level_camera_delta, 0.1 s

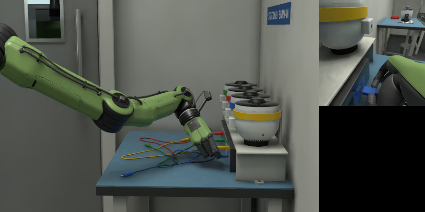R 175 379 1426, 54 84 -2, -4 1 -100, 4, tips 18 33 107, 18 59 109, 7 45 62, -10 43 56. Base. Camera 406, 0 16 99, 100 1 0

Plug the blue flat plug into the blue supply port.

R503501500500500500496t501507496i502491495m500500500r500501500 B500500500
